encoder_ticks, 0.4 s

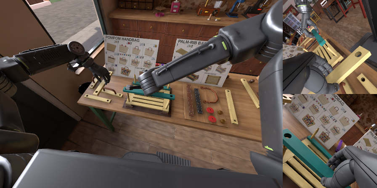R joints 120 11 -122 122 66 -69 121, 440 7 167, 0 0 -100, 100 -7 0, 22, tips 12 22 104, 18 56 106, 3 56 105, -10 55 102, -24 52 91. L joints 97 59 -107 83 133 -73 -86, 502 276 152, 0 0 -100, 18 98 0, 22, tips 13 -21 105, 18 -55 105, 4 -56 105, -10 -56 103, -24 -52 92. Torso joints 707. Base. Camera 128 9 569, 59 6 -80, 10 -99 0
3409,2176,665,3435,2794,1264,3423,22,12,22,104,18,56,106,3,56,105,-10,55,102,-24,52,91,3151,2714,831,2995,3558,1215,1072,22,13,-21,105,18,-55,105,4,-56,105,-10,-56,103,-24,-52,92,707,0,0,2048

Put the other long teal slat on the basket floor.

3369,2167,642,3435,2736,1263,3464,7,12,34,101,17,49,103,3,52,104,-10,54,102,-23,53,92,3151,2715,831,2996,3558,1215,1073,7,14,-35,102,18,-47,103,3,-52,103,-11,-54,102,-23,-52,92,707,0,0,2048
